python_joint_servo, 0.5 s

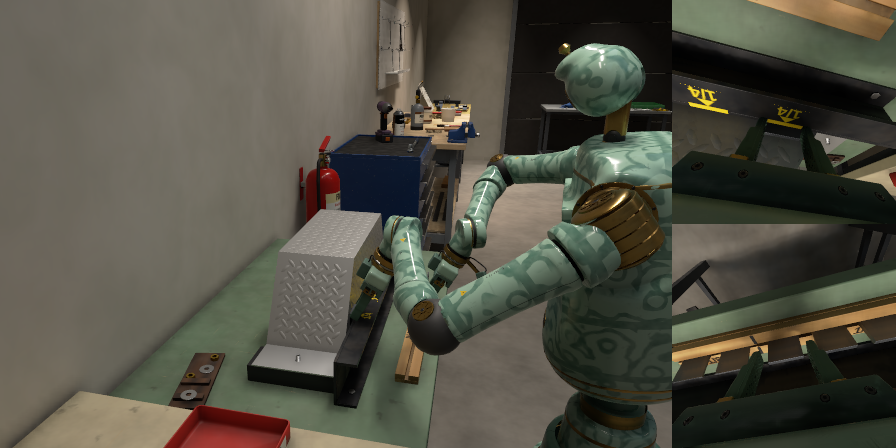R joints 87 42 -113 124 57 -80 113, 445 -149 57, 46 7 -88, -16 99 0, 60. L joints 60 21 -63 101 72 -122 113, 544 95 116, 45 8 -89, -17 99 0, 47. Torso joints 312. Base. Camera 152 1106 667, 38 -87 -31, -92 -40 0
right.servo_j([1.513, 0.733, -1.975, 2.161, 0.996, -1.391, 1.969])
right.gripper.move(0.060)
left.servo_j([1.051, 0.360, -1.092, 1.761, 1.254, -2.130, 1.969])
left.gripper.move(0.047)
torso.move(0.312)
base.move(0.000, 0.000, 0.000)

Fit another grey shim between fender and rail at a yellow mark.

right.servo_j([1.520, 0.735, -1.972, 2.168, 1.010, -1.397, 1.968])
right.gripper.move(0.037)
left.servo_j([1.055, 0.358, -1.090, 1.771, 1.270, -2.149, 1.984])
left.gripper.move(0.060)
